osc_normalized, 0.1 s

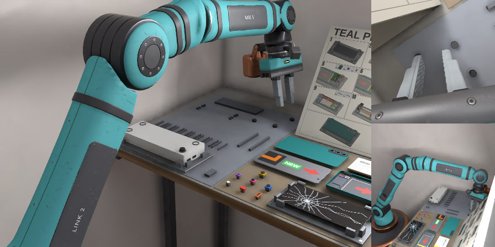R 776 -515 870, -19 -15 -97, -58 81 -1, 26. Camera -405 -367 1337, 90 10 -41, 10 -100 -2

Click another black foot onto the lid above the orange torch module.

[0.018, -0.017, -0.049, 0.001, 0.005, 0.015, 0.53]
